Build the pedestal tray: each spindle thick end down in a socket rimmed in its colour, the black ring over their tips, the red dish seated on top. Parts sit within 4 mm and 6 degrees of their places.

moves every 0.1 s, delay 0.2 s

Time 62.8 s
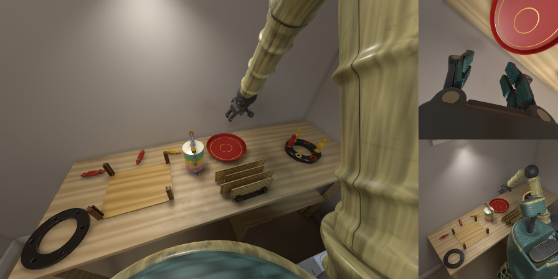C540 R537606429494577564415529457066e539472314 E492540

B505500584
B504500583
B504500582
B505500580
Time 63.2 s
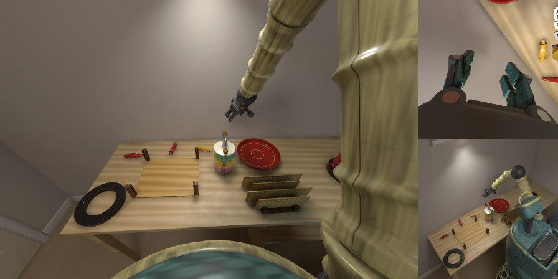C540 R537606429494577564415529457066e539472314 E492540

B505500578
B504500575
B504500571
B504500565
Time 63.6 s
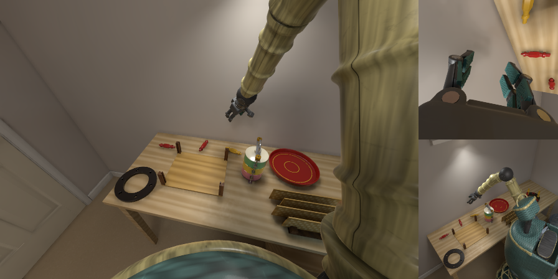C540 R537606429494577563415529457066e539472313 E492540

B503500559
R501500500 B503500553
B503500547
R501499499 B502500540
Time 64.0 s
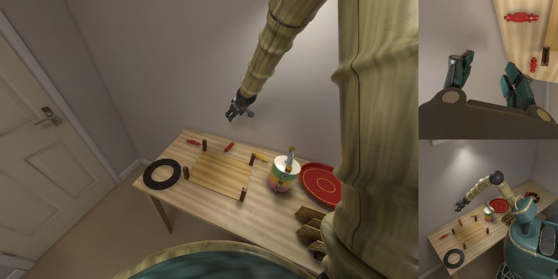C540 R537606429494577564415529457066e540472313 E492540

B502500532
R501499499 B502500524
B501500516
R502500500 B500500508
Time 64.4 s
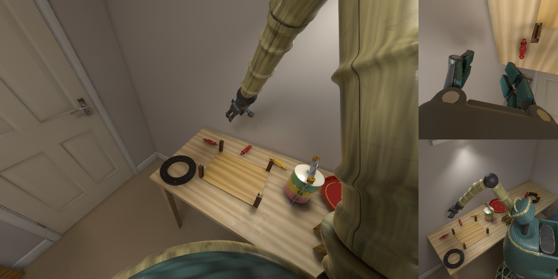C540 R537605429494577564415529457066e541472313 E492540

hold
hold
hold
hold
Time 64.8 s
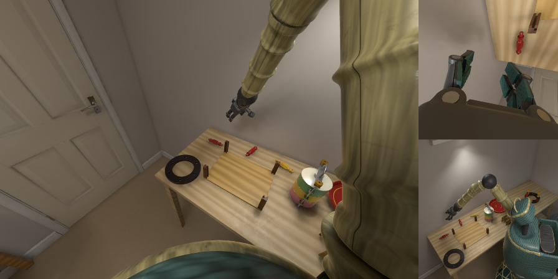C540 R538605429494577564415529457066e542472313 E492540

hold
hold
R493507504497500497500
R484516509492499494500
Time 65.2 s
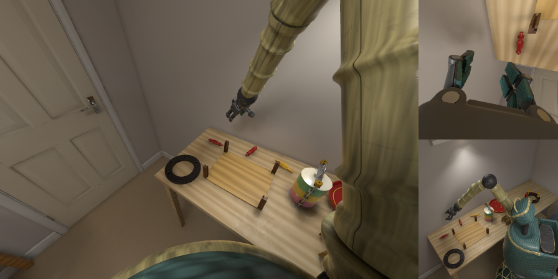C540 R538605429494577564415529457066e542472312 E492540

R474520515487498490500
R470518519483498487500
R469517519480498485500
R469519517478497484500
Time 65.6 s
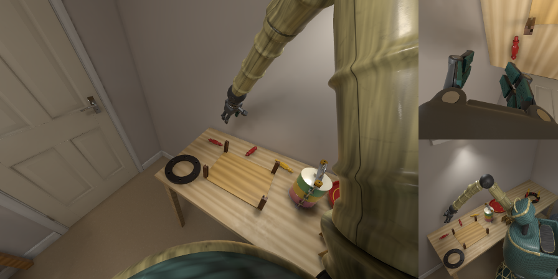C540 R528613435504587549420532449066e550480324 E492540

R471523515476496483500
R474527514475496483500
R478530512475497484500
R481532509475497484500
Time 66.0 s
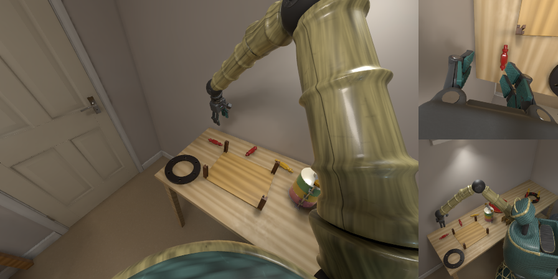C540 R516622442525595517431530434066e545501343 E492540

R485534506475497485500
R488537505475497486500e455579528
R492537504478497488500e456578521
R494537502480497489500e459580515
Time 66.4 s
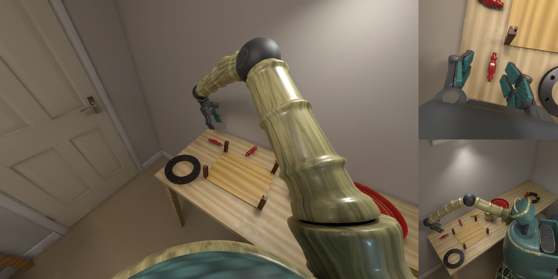C540 R510636446545588483440516422066e527532358 E492540

R496533500483498491500e468576509
R497529500487499493500e479570506
R499522500492499495500e489551503
R500515500496499497500
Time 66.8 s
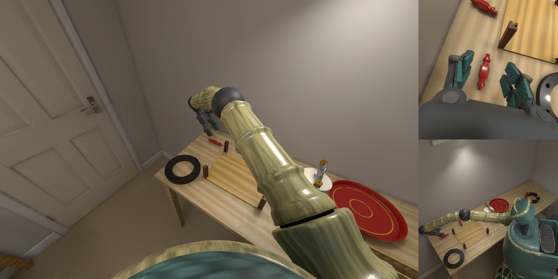C540 R507651447556574463443502418066e514564363 E492540

R501507499498500498500
hold
hold
hold
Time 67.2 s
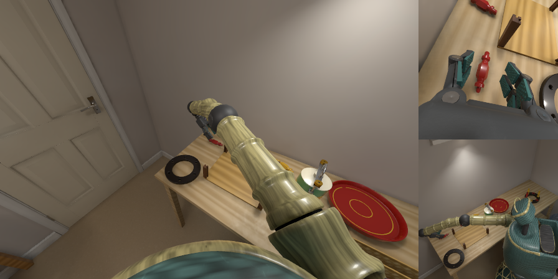C540 R507655447558571460443499418066e513574364 E492540

hold
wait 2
R499499501
hold
hold
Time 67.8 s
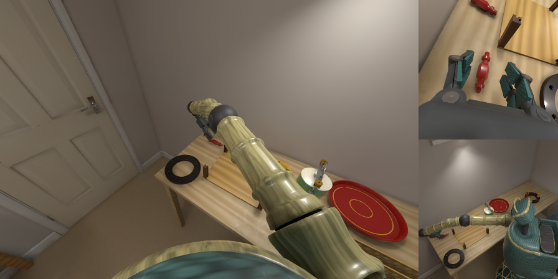C540 R507655447558571460443500418066e513574364 E492540

R501501499
R508509496500499499500
R515518494
R514524494
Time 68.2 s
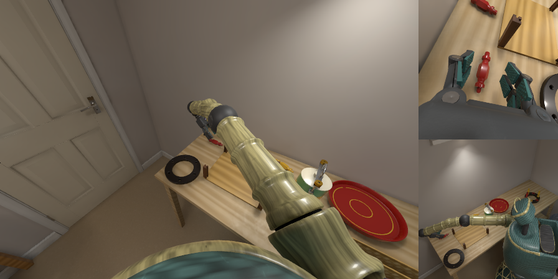C540 R508657446559571460444500417066e513573364 E492540

R509524496
R503520498
R500513499501500500460
R500507499501500500460
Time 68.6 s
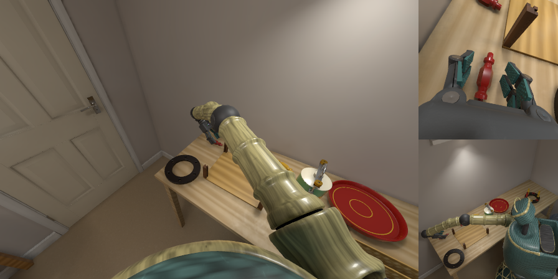C540 R513666444559570460444500417066e515576364 E492540

R500502499500500500460
R500499500500500500460
R500500500500500500490
R500499500500500500490
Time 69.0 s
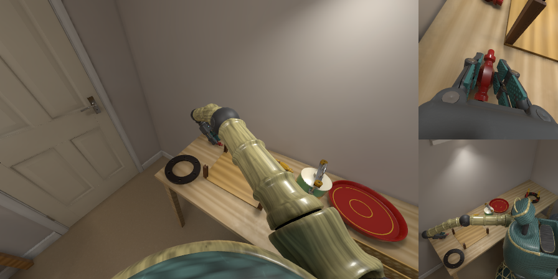C540 R513668444559570460444500417032e515577364 E492540

R500497500500500501490
R500486500502500501500
R501474500505501501500
R503463499510502502500e514441498
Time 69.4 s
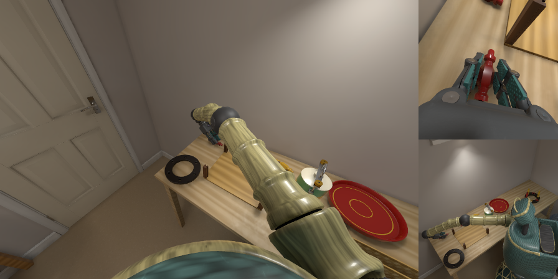C540 R513666444559571461444501417031e515574364 E492540

R506458497514503504500
R510457496517504506500
R513458495519505507500
R514459494520506507500
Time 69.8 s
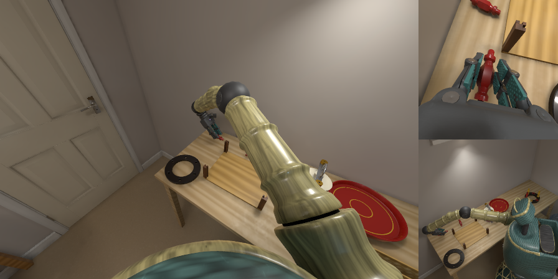C540 R515650443554580474441514421031e521544361 E492540

R518460493522507508500
R522461492524508510500
R524461490525508512500e530430461
R528461488527509514500
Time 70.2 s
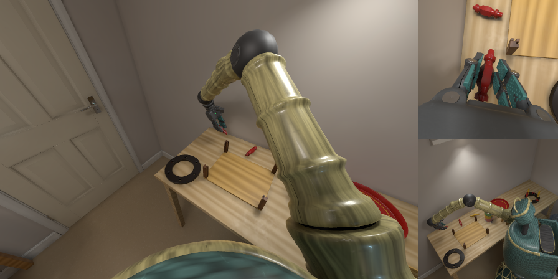C540 R523633440542591498430530435031e531512349 E492540

R532461486528509515500
R536463484527509517500
R539466481526509518500
R544470480524509518500
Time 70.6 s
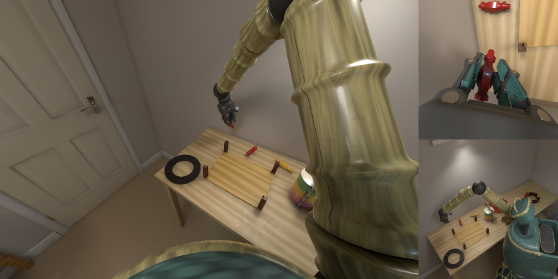C540 R536617435523592532415535459031e542484328 E492540

R545476480521508516500
R540484482516505513500
R533490486512503509500
R524496490507502506500
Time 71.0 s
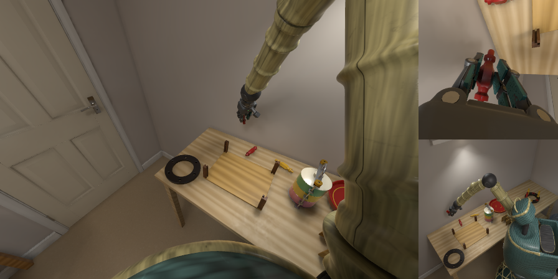C540 R555606426506581558405522479031e547471312 E492540

R514499494503502503500
R505500497501501501500
hold
hold
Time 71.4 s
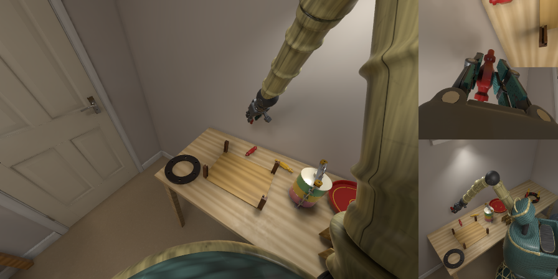C540 R562605422503577563403518483031e550469309 E492540

hold
B500500499
B499500493
B498500484
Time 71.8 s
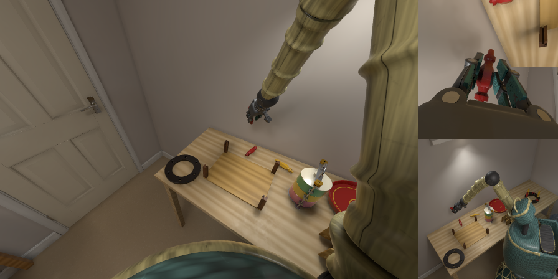C540 R562605422503577563403518483031e550469309 E492540

B498500474
R502499499 B497500464
B495500455
R501499499 B494500448
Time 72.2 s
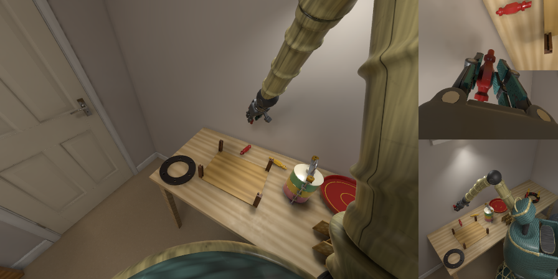C540 R562605422503577563403518483031e550469309 E492540

R501498498501500500500 B494500440
R501499499 B493500433
B493501428
B492501424
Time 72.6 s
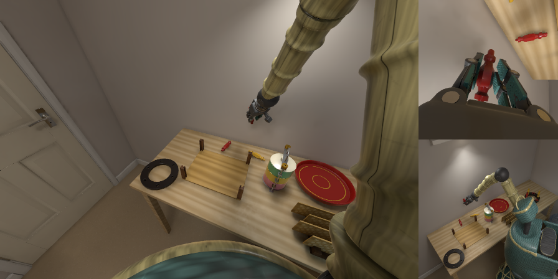C540 R562605422503577564403518483031e550469309 E492540

R500499499 B492501421
B492501420
R500499499 B492501419
B491501419
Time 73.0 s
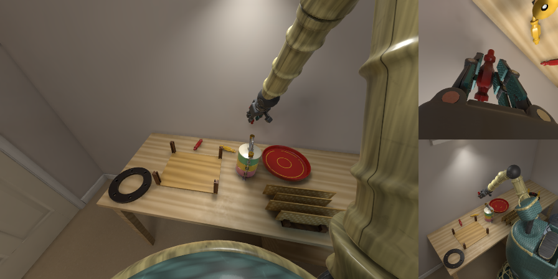C540 R562605422503577564403518483031e550469309 E492540

B491501421
B492501424
B493501428
B493501434
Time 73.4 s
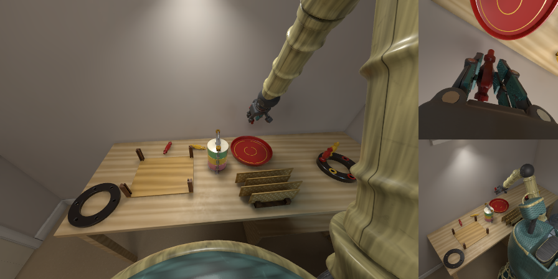C540 R563605422503577564403518483031e550469309 E492540

R498500500 B494500440
B495500447
R498499500 B495500454
B496500463
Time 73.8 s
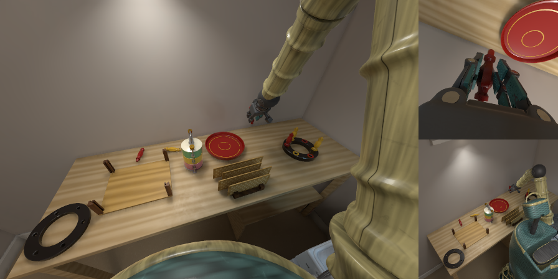C540 R562605422503577564403518483031e550469309 E492540

B497500472
R498500501 B498500482
B499500491
R497500501
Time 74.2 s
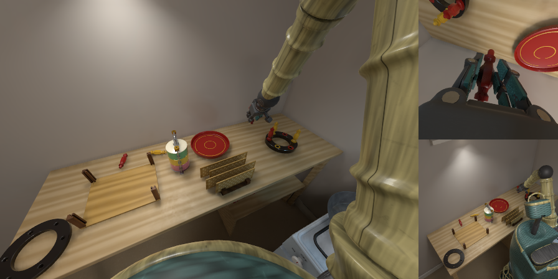C540 R562605422503577564403518482031e550469309 E492540

hold
hold
hold
R511503505500502500500
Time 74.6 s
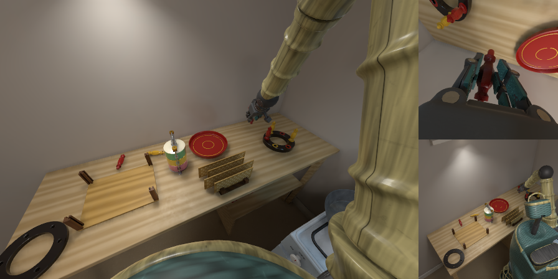C540 R562605423503577564403518483031e549469309 E492540

R525507512500504501500
R540505520500507502500
R552500525501511502500
R557493527501514503500
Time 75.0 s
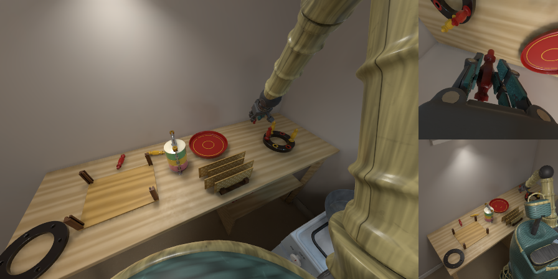C540 R572607427506577563402517488031e556472313 E492540

R556491527502515503500
R557492528503516502500
R557495529503517502500
R557500529504518503500
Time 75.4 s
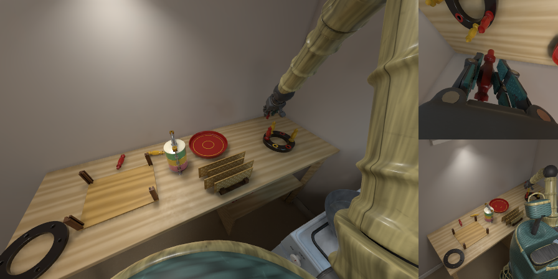C540 R596605440516576563401512510031e567477319 E492540

R556506528505517503500
R554516527505516502500
R551526525505516502500
R543538522506514502500
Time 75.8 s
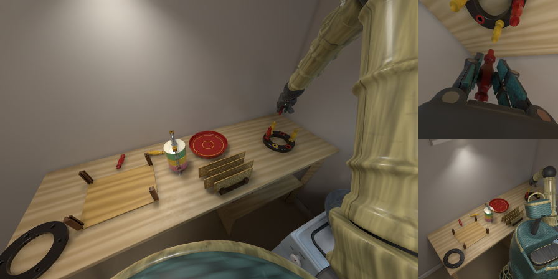C540 R621608452528574561406506535031e572488331 E492540

R535547518505512501500
R525553513504509501500
R515556509503506501500
R509551505502503500500
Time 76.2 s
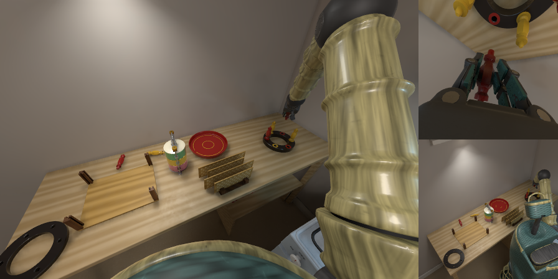C540 R637627460536572559414501551031e571506346 E492540

R504542502
R500528501
R499518499
R499507499
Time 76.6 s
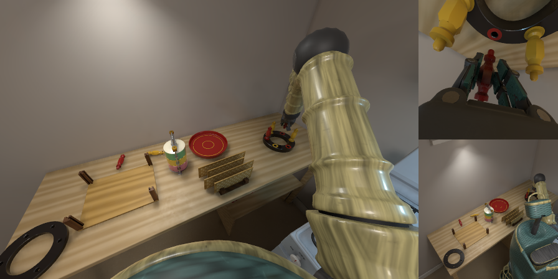C540 R641645461538571560416500554031e570521355 E492540

R499502499
hold
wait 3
R499499499
hold
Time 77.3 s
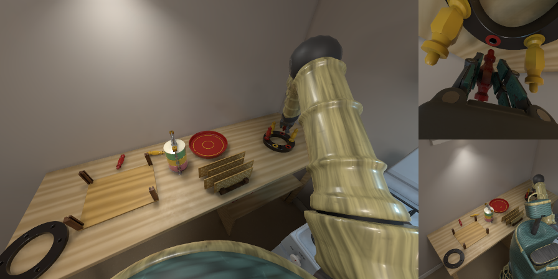C540 R641647461538571560416500554031e570522356 E492540

R500499499
R500499499
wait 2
R499506499501500500500
R500513498
R500516499501500501500
R500513500
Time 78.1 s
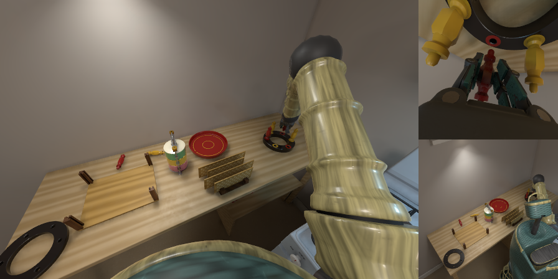C540 R641649461538570560416499554031e570524357 E492540

R500512499e497510505
R499512499
R499511500
R499509500
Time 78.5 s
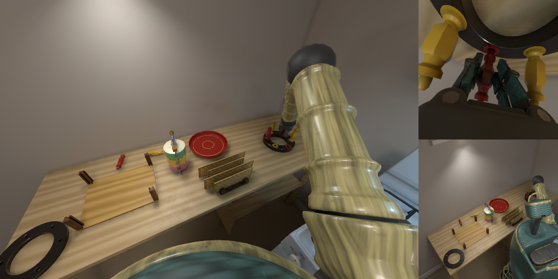C540 R641656460537571560416498554031e569529359 E492540

R499505500
hold
hold
R499501499500500500518
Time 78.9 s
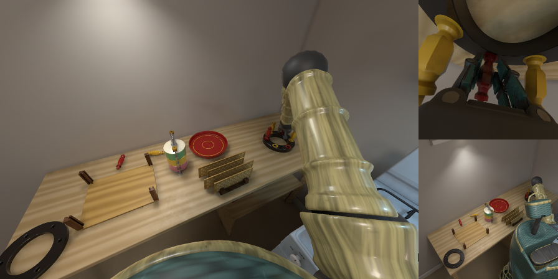C540 R641659461537570561416498554031e568531360 E492540

hold
hold
hold
hold
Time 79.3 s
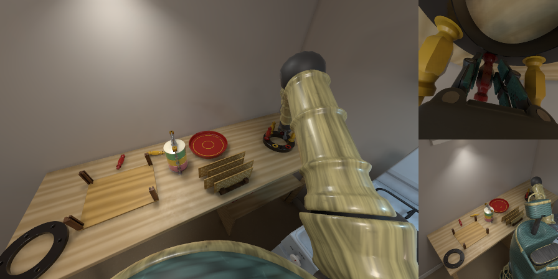C540 R641659460538570561416499554049e568531360 E492540

R500498500
R499493498500500500493
R496482494
R491467490
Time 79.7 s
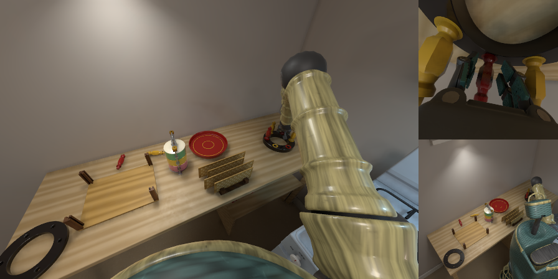C540 R641659460537570561416498554049e568530360 E492540

R486454487
R477451486500499500500
R465458483499498502500
R455470480499497504500
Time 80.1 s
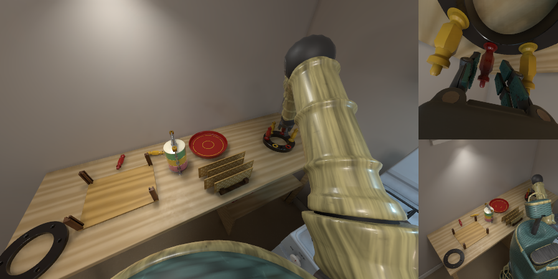C540 R636644456537570561416498554043e563515352 E492540

R449481479499495505500
R446491478498494506500
R444499478498493507500
R444506478499493508500
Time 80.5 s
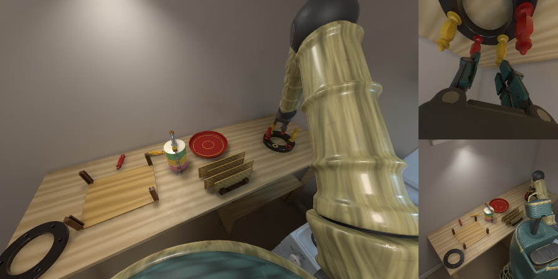C540 R617632448530572562413494549043e558499342 E492540

R446511479499493508500
R452515482499494507500
R462519486499495505500
R473520490499497503500e494506505
